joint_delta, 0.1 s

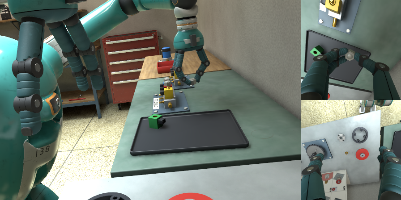R joints 17 133 29 101 -47 95 122, 408 -328 238, 0 0 -100, 0 100 0, 126, tips 0 -75 146, 12 74 147, -12 74 147. L joints 138 68 -101 95 -66 84 75, 534 191 118, 1 0 -100, 91 40 1, 13, tips 0 15 144, 12 -15 145, -12 -17 146. Torso joints 386. Base. Camera 574 -616 317, -20 93 -30, 98 17 -13

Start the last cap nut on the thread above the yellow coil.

R497501499501500498500500 L546571453574515495792487t500481490i500516494m500517493 T501 B500500500
